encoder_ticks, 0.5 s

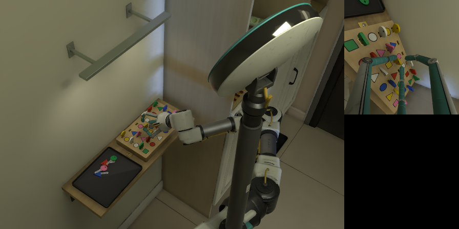R joints 90 56 -89 127 42 -69 119, 689 -161 88, 73 13 -68, 57 -66 49, 31, tips 0 -22 200, 15 9 198, -22 14 200. Torso joints 299. Base. Camera -318 538 1514, 51 -43 -74, -62 -78 3
3072,2685,1031,3493,2526,1267,3398,31,0,-22,200,15,9,198,-22,14,200,299,0,0,2048

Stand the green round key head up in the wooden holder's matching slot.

3208,2470,1034,3301,2952,1195,2917,42,0,-28,200,23,14,199,-24,14,199,298,0,0,2048
